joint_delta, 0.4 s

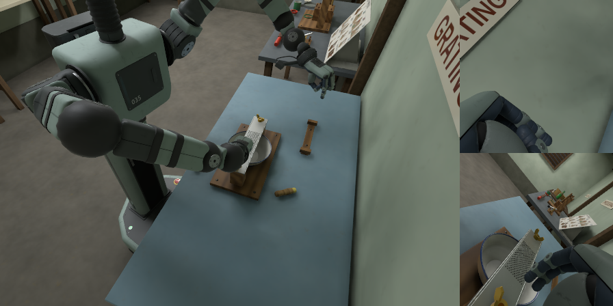R joints 114 13 42 95 -8 -32 -88, 433 66 153, -8 22 -97, -23 95 23, 26, tips 12 20 104, 20 59 106, 5 59 105, -8 34 56. L joints 153 27 -27 109 -37 7 -45, 559 351 269, 40 -10 -91, -88 24 -42, 0, tips 18 -37 67, 14 -40 104, 6 -36 62, -8 -34 55. Torso joints 741. Base. Camera 696 -377 751, -37 55 -75, 82 57 1

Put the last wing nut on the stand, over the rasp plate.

R484490498456472422460499t500500500i499500499m500500500r500500500 L501500500501500500499500t500500500i500499501m500500501r500500500
